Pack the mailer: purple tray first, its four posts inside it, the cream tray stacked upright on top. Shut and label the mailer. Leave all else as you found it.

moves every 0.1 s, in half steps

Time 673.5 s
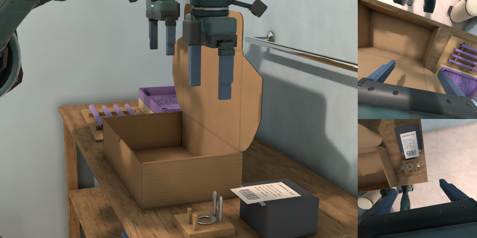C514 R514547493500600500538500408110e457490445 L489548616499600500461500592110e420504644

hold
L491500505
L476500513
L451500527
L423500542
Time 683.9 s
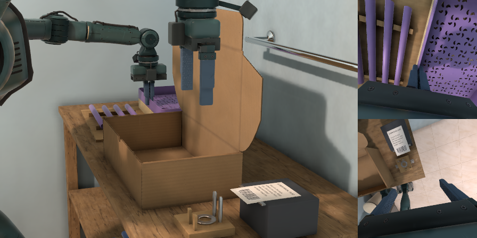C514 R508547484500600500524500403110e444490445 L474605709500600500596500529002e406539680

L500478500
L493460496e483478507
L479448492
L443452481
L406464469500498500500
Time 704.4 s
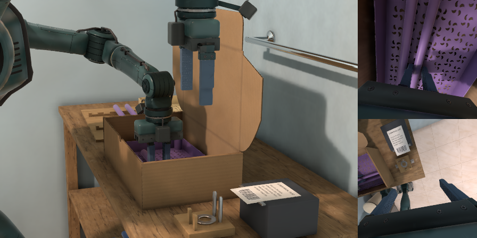C514 R508547484500600500524500403110e444490444 L487618583500600500594500533023e445547642

hold
hold
hold
hold
hold
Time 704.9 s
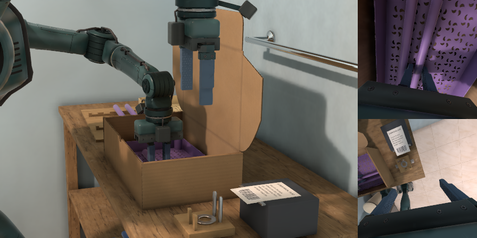C514 R508547484501600500524500403110e444490445 L487618583500600500594500533023e445547642

hold
L499488502
L499464502
L499428506
L493406519500502500506
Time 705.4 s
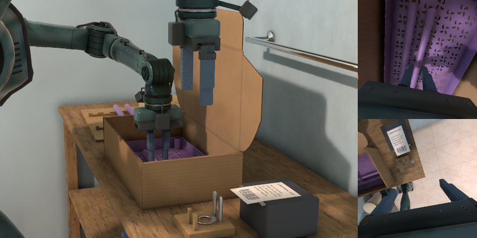C514 R508547484500600500524500403110e444490445 L487607584500600500594500533023e445543644

L485410548
L477430578500502500500
L470450601500502500500
L466462613e430474583
L465474616e423476578
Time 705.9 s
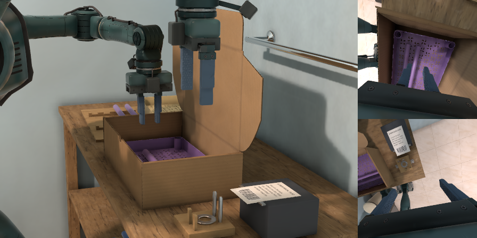C514 R508547484500600500524500403110e444490445 L480592607501600500595499531029e433534662

L466486619502502501500
L464498623
L466504624500502500500
L466506624
L466508624502502501500
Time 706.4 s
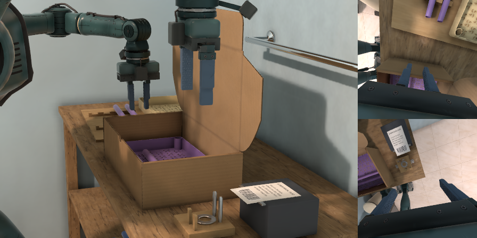C514 R508547484500600500524500403110e444490445 L471591640501600500595499530029e409534679

L466508624
L467508622e426492524
L466506619500502500500
L468506609
L476506584
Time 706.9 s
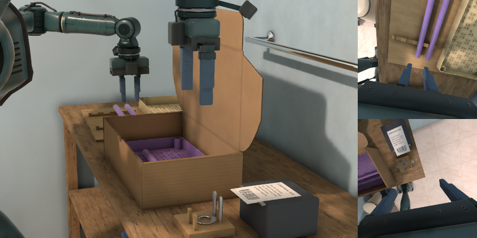C514 R508547484500600500524500403110e444490444 L462593671500600500596500528029e389533685

L487504554
L494500526
hold
hold
hold
hold
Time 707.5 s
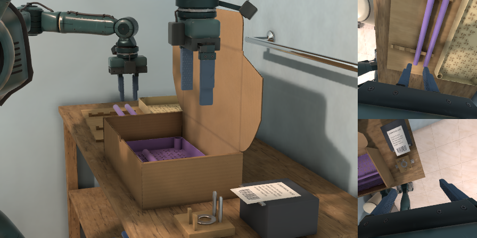C514 R508547484500600500524500403110e444490444 L460593676500600500596500528029e386533685

L495510515
L489524537
L480544568
L474558590
L474564590
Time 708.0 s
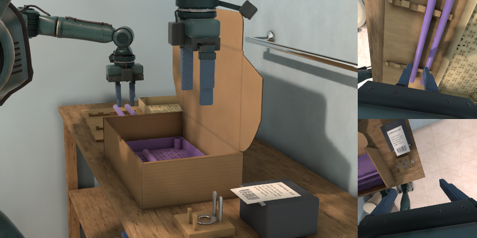C514 R508547484500600500524500403110e444490445 L456604691500600500596500528029e383535685

L479560574
L487554549
L494546526
L496534512
L497522505502500501470
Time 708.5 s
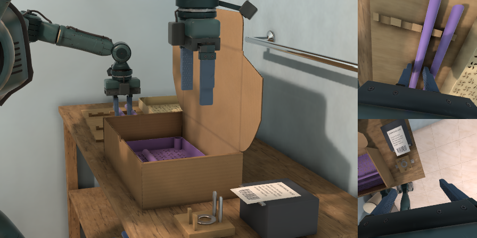C514 R508547484500600500524500403110e444490444 L453616701500600500596500528029e383538685

L498510504
hold
hold
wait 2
L500498500
L501486498
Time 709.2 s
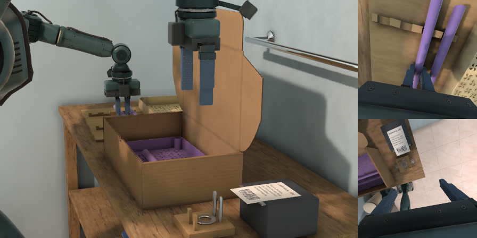C514 R508547484500600500524500403110e444490445 L453616701500600500596500528016e383539685

L502470496
L503446490498498499500
L507428481e492480503
L516426454500498500500e499478502
L525436427
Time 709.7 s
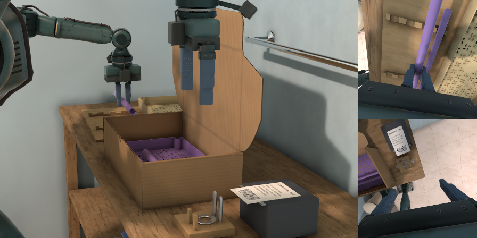C514 R508547484500600500524499403110e444490445 L455602696500600500596500530016e381535685

L531446406
L537454393
L541462386
L542470384497498501500
L542482383e566492488
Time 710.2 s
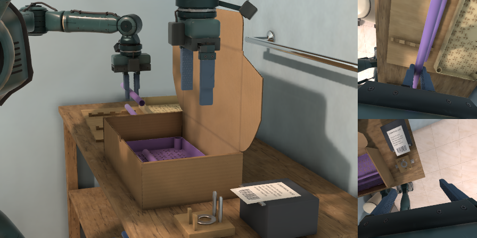C514 R508547484500600500524499403110e444490445 L464590668500600500595500530016e391533684

L543492381e575492484
L543498381500498500500e580496475
L543500381e585500468
L543500381e587500460
L543500381e588502452
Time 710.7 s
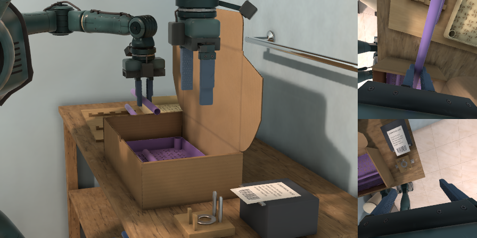C514 R508547484500600500524499403110e444490445 L476589636500600500595500532016e413532677

L543500381e588502443
L544500379500498500500e587500436
L543500381e583500427
L542504383e577502422
L538520396498500499500e565512423
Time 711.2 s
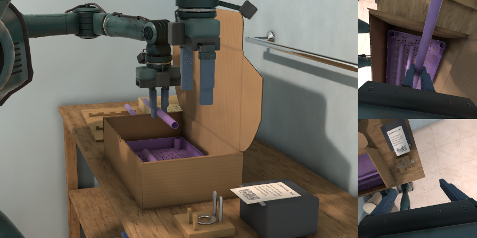C514 R508547484500600500524499403110e444490445 L488590604499600501595500533016e436532658

L533538411e549522433
L525562432e534532445
L519582447e527542451
L513584464e515542465
L509574478e508540475
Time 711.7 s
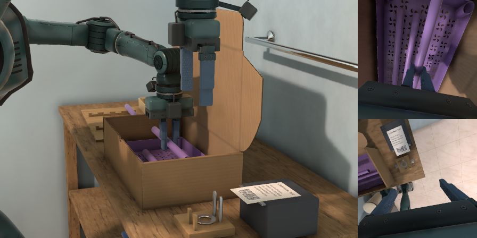C514 R508547484500600500524500403110e444490444 L494607587499600500595501532016e446541643

L505560489e504530484
L502552496e501524489
L500536500
L500522500500500500510
L500512500500500500507
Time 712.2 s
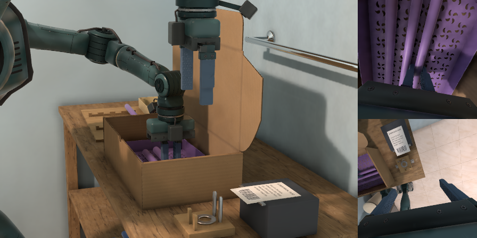C514 R508547484501600500524499403110e444490444 L495618585500600500595500533020e446547640

hold
hold
hold
hold
L501488503
L500464504
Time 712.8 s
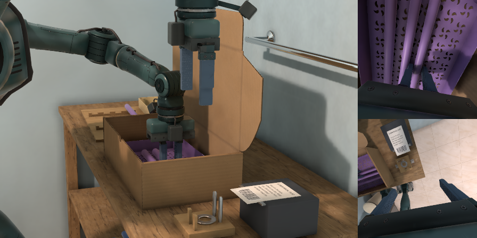C514 R508547484500600500524500403110e444490444 L494617585499600500595501532023e446547640

L499428506
L494406517500500500506
L486410547500502500500
L477430578e465456565
L472448602500502500500
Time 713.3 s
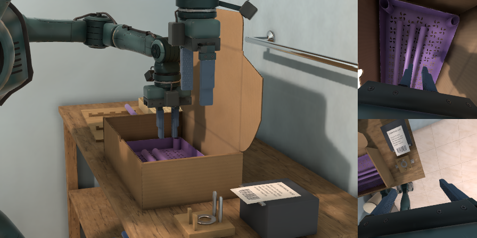C514 R508547484500600500524500403110e444490444 L492597595500600500595500532023e442536650

L469460612
L468474618
L467484620500502500500
L468494623e424494563
L468500623501502503500e426490555
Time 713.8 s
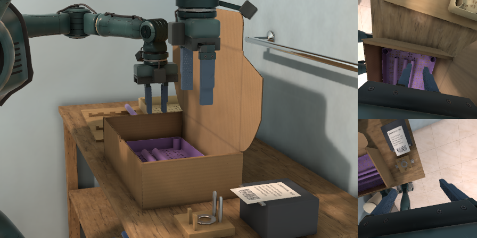C514 R508547484500600500524500403110e444490445 L484590626501600500595499530029e423533671

L468504623501502503500
L468504623
L467506624500502500500
L468506623
L470510619
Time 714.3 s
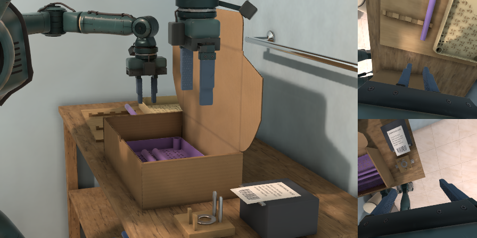C514 R508547484500600500524500403110e444490444 L475591659500600499596500529029e403533681

L472512611503502499500
L481510584
L487506554e484494505
L495504524
L498500508
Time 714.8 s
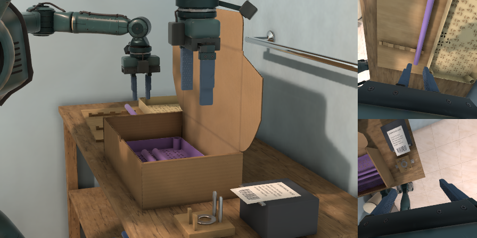C514 R508547484500600500524500403110e444490444 L470594678500600500596500528029e395533683

hold
hold
L496510516
L489524537
L480544568
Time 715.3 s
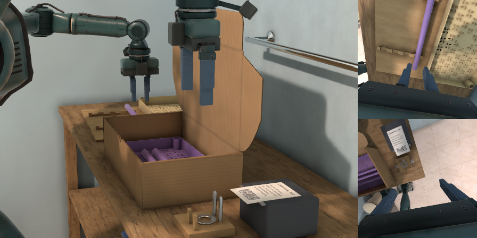C514 R508547484500600500524500403110e444490445 L468597684500600500596500528029e394534684

L474558588
L472564589500498500500
L477560573
L486554547
L494546526
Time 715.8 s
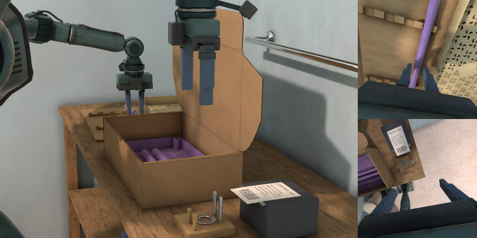C514 R508547484500600500524500403110e444490444 L463613702500600500596500528029e392539684

L496534512
L499522506500498500470
hold
L500502500
L500500500
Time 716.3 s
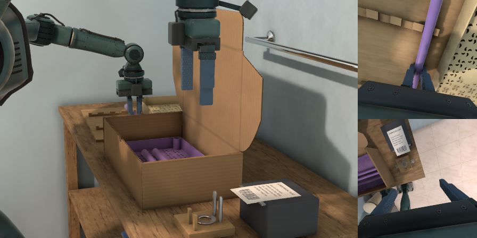C514 R508547484500600500524500403110e444490444 L462617703500600500596500529017e393541683

L500498500
L501486498
L502470496
L502446492e489476504
L503428481
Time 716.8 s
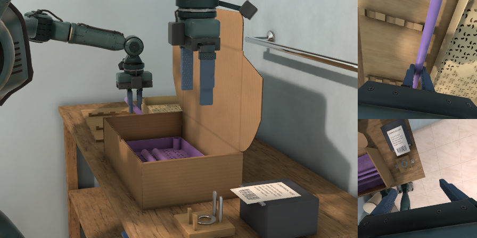C514 R508547484500600500524499403110e444490444 L463608702500600500596500529016e392538684

L511426454
L518434427
L523444404500498500500
L526454393
L532462386
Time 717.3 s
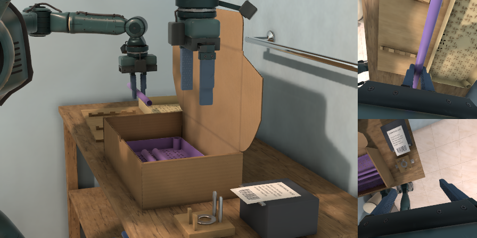C514 R508547484500600500524499403110e444490445 L469593679501600501595499530016e392534684

L536472382499500502500e550488489
L539482381499498502500e561488485
L542492380e567494477
L543498381e572500471
L545500382e578500465
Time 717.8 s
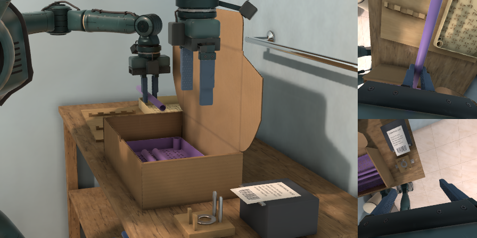C514 R508547484500600500524499403110e444490445 L479589648500600501595500531016e409532679

L545500382e579500457
L545500382498498499500e583502450
L545500382e580502442
L545500382e579500434
L545502382e577500426
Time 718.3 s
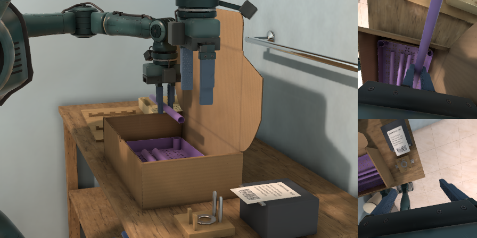C514 R508547484501600500524499403110e444490445 L492589616500600500595500532016e431532664

L543504385500498500500
L540520397
L533538411
L525564432
L519580449
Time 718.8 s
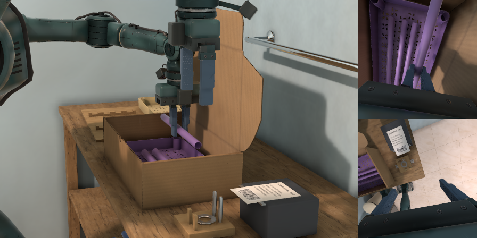C514 R508547484500600500524499403110e444490445 L500600592499600501594500533016e446537644

L514582467e512534466
L509574478
L505562489
L502552496
L500536500
